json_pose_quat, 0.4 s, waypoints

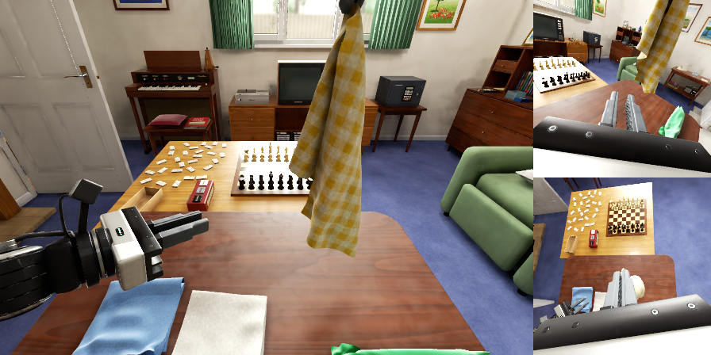R 517 -110 1329, 57 14 -81, 22 -98 -1, 2. L 425 112 1032, 63 -75 -17, -77 -64 1, 15. Base. Head 0 31. Camera 130 0 1298, 85 0 -52, 0 -100 0
{"right": {"position": [0.517, -0.110, 1.329], "rotation": [0.039, -0.946, -0.104, -0.304], "gripper": 0.002}, "left": {"position": [0.425, 0.112, 1.032], "rotation": [0.274, 0.695, -0.321, 0.582], "gripper": 0.015}, "base": [0.000, 0.000, 0.000], "head": [0.000, 0.549]}

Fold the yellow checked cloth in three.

{"right": {"position": [0.516, -0.109, 1.328], "rotation": [0.036, -0.942, -0.135, -0.306], "gripper": 0.003}}
